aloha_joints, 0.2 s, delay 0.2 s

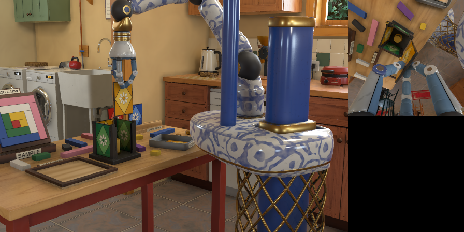R joints -12 35 75 102 -36 71 -103, 231 395 275, 0 1 -100, -93 -36 0, 1, tips 0 -11 146, 6 5 145, -5 5 146. Torso joints 573. Base. Camera -1143 913 441, 87 -46 -19, -46 -89 0
[-0.212, 0.617, 1.315, 1.789, -0.634, 1.240, -1.806, 0.01, 0.000, -0.011, 0.146, 0.006, 0.005, 0.145, -0.005, 0.005, 0.146, 0.573, 0.000, 0.000, 0.000]

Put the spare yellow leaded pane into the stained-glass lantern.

[-0.215, 0.617, 1.305, 1.813, -0.652, 1.213, -1.800, 0.00, 0.000, 0.001, 0.140, -0.006, -0.003, 0.136, 0.009, -0.005, 0.135, 0.573, 0.000, 0.000, 0.000]
